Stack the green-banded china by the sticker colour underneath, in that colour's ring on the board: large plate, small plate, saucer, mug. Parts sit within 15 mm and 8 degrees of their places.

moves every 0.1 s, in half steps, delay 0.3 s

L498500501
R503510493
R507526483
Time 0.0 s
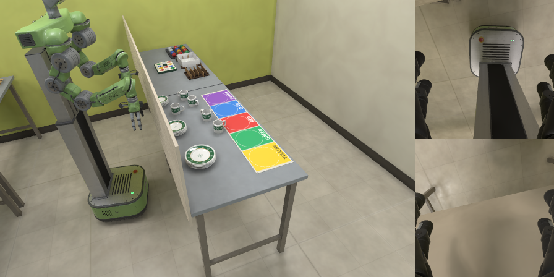C538 R380727592500600500488500599126t518426647i518574647m482574647r482426647e307687597 L349716678500600500512500401126t518574647i518426647m482426647r482574647e279680698

R513538473 L499498498
R517546468
R514536475
hold
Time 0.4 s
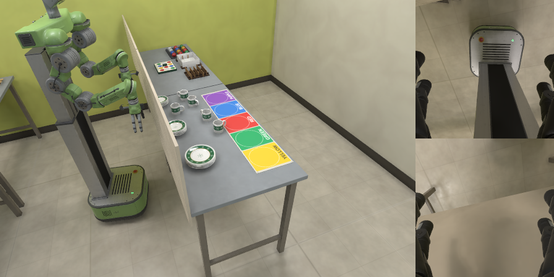C538 R381731590500600500488500599126t518426647i518574647m482574647r482426647e307689597 L349716678500600500512500401126t518574647i518426647m482426647r482574647e279680698

hold
hold
hold
hold
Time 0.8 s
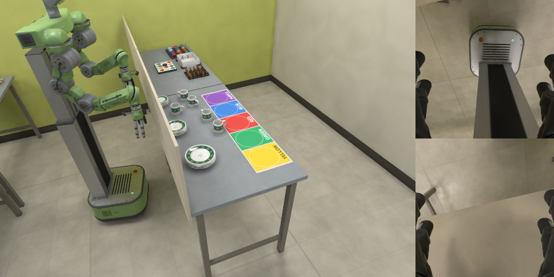C538 R384737586500600500488500599126t518426647i518574647m482574647r482426647e310692596 L349716678500600500512500401126t518574647i518426647m482426647r482574647e280680698

R497500500
R497498500
hold
hold
hold
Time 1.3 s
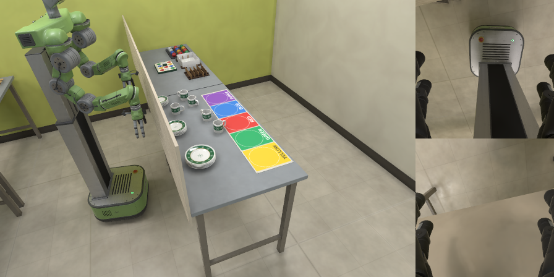C538 R384737586500600500488500599126t518426647i518574647m482574647r482426647e309692596 L349716678500600500512500401126t518574647i518426647m482426647r482574647e280680698

B500499500
B500497501
B500494501
B500490502
B500487502
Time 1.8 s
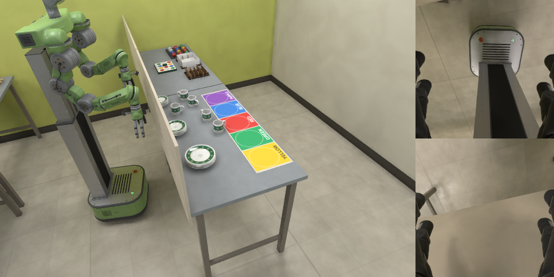C538 R383736586500600500488500599126t518426647i518574647m482574647r482426647e309692596 L349716678500600500512500401126t518574647i518426647m482426647r482574647e280680698

B501484503
B501481503
B500478504
B500475504
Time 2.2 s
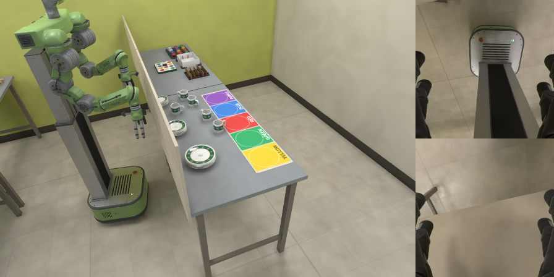C538 R384736583500600500488500599126t518426647i518574647m482574647r482426647e310692592 L349716675500600500513500401126t518574647i518426647m482426647r482574647e280680694

B501472505
B501469505
B501467506
B501464506
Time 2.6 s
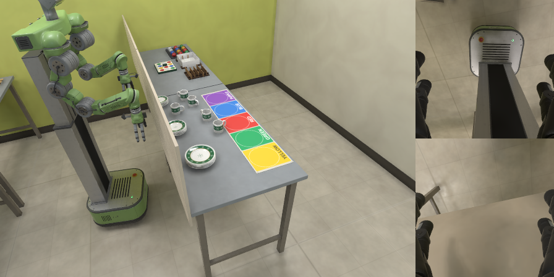C538 R386736575500600500487500599126t518426647i518574647m482574647r482426647e312692583 L350716666500600500514500401126t518574647i518426647m482426647r482574647e281680685

L499500498 B501461507
B501458507
B501456508
B501454508
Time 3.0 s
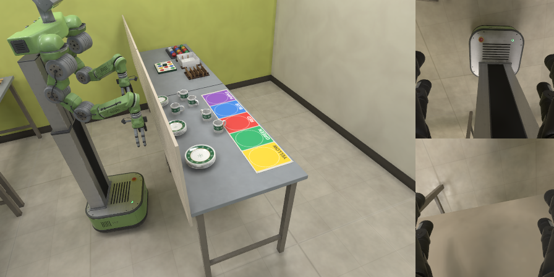C538 R390736562500600500485500599126t518426647i518574647m482574647r482426647e315692570 L352716653500600500515500401126t518574647i518426647m482426647r482574647e282680671

B501451508
B501449509
B502447509
B502446510
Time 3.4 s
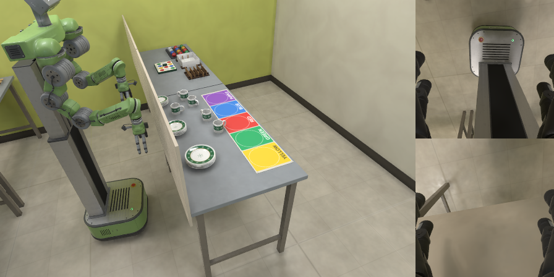C538 R394736546500600500482500598126t518426647i518574647m482574647r482426647e320692552 L354716636500600500518500402126t518574647i518426647m482426647r482574647e284680652

B502443510
B501441510
B501440510
B502439511
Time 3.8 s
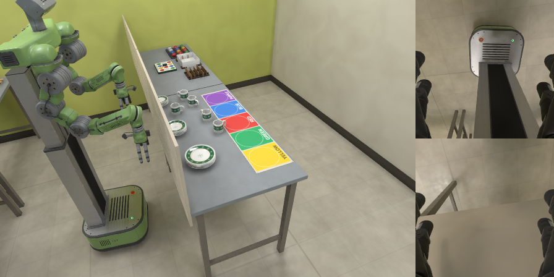C538 R400736527500600500480500598126t518426647i518574647m482574647r482426647e326692531 L358716616500600500520500402126t518574647i518426647m482426647r482574647e287680630

R497500500 B502437511
B502436511
B502435511
B502434512
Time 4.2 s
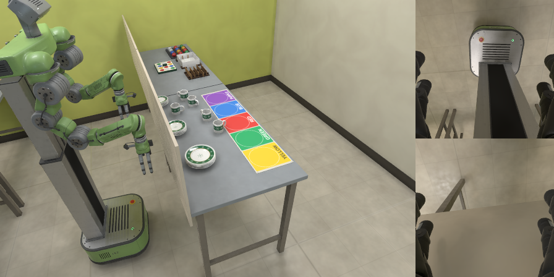C538 R408736505500600500477500597126t518426647i518574647m482574647r482426647e333692507 L363716593500600500523500403126t518574647i518426647m482426647r482574647e292680605

B502433512
B502433512
B502433511
B502432512
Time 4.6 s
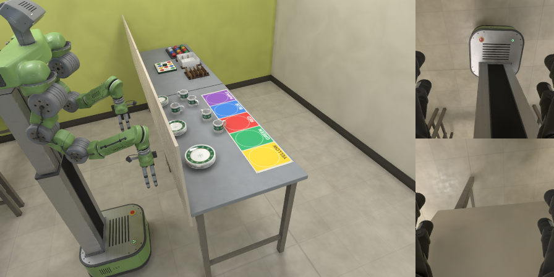C538 R418737479500600500473500596126t518426647i518574647m482574647r482426647e345692474 L370716565500600500527500404126t518574647i518426647m482426647r482574647e299680570

B502432512
B502432512
B502432511
B502432512
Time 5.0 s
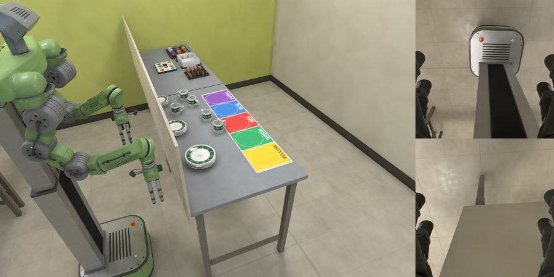C538 R429736455500600500469500595126t518426647i518574647m482574647r482426647e355692447 L377716539500600500531500405126t518574647i518426647m482426647r482574647e306680542

B502432512
B502433512
B502434511
B502435511
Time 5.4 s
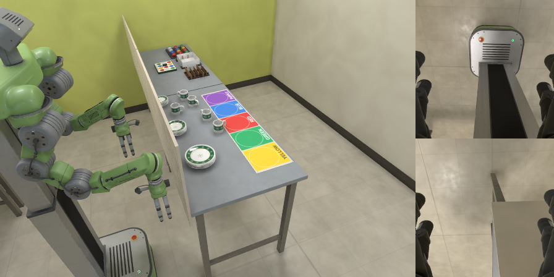C538 R439737434500600500467500594126t518426647i518574647m482574647r482426647e364692428 L385716516500600500534500406126t518574647i518426647m482426647r482574647e313680521

B502435511
B502436511
B501438511
B501440511
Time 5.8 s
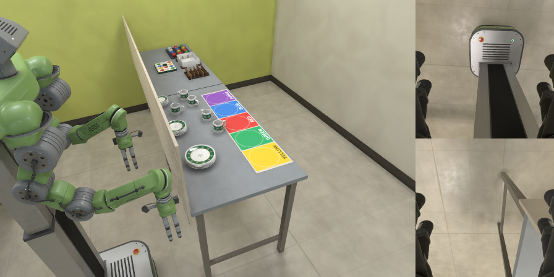C538 R450737411500600500463500593126t518426647i518574647m482574647r482426647e376692402 L394716491500600500537500407126t518574647i518426647m482426647r482574647e321680494

B502441510
B502442510
B502444510
B501447509
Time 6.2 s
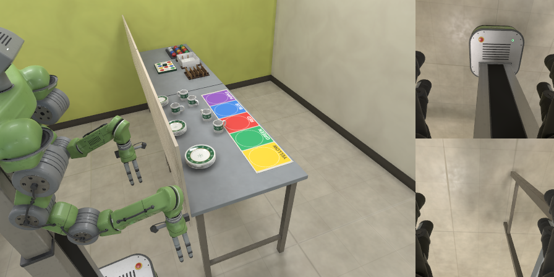C538 R463737388500600500460500592126t518426647i518574647m482574647r482426647e391692373 L404716466500600500540500408126t518574647i518426647m482426647r482574647e333680462

B501449509
B501451509
B502453508
B501455507
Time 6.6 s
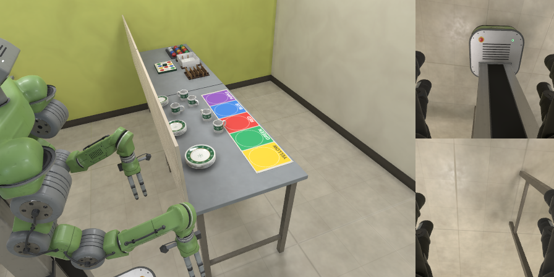C538 R473737371500600500458500591126t518426647i518574647m482574647r482426647e400692358 L412716448500600500543500409126t518574647i518426647m482426647r482574647e339680446

B501457507
B501460507
B501463507
B501466506
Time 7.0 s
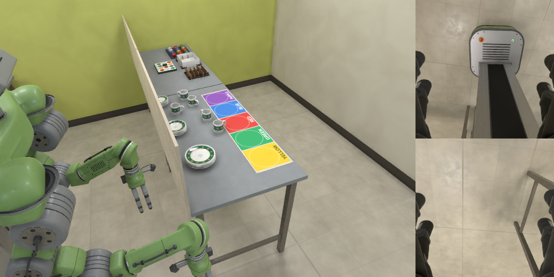C538 R483737356500600500455500589126t518426647i518574647m482574647r482426647e410692341 L420716431500600500545500411126t518574647i518426647m482426647r482574647e347680427

B501469506
B501472505
B500474505
B500477504
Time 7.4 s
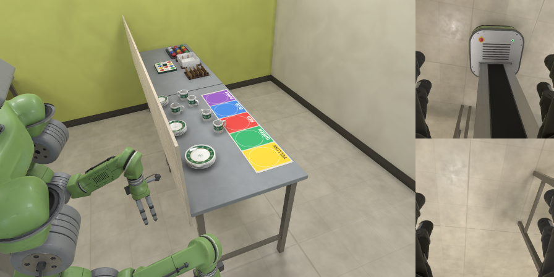C538 R491737344500600500454500589126t518426647i518574647m482574647r482426647e418692327 L426716418500600500547500412126t518574647i518426647m482426647r482574647e354680412

B500480503
B501483503
B501486502
B500490502
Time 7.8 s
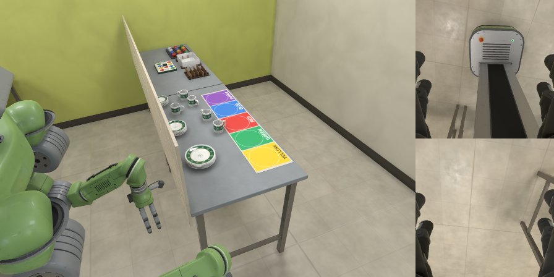C538 R498737335500600500452500588126t518426647i518574647m482574647r482426647e425692316 L431716408500600500548500412126t518574647i518426647m482426647r482574647e360680400

B500493501
B500496501
hold
B502498501
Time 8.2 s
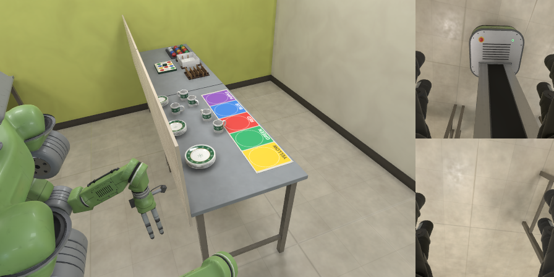C538 R500737331500600500452500588126t518426647i518574647m482574647r482426647e428692313 L434716403500600500548500413126t518574647i518426647m482426647r482574647e362680397

B506496502
B510494503
B513491504
B516489506
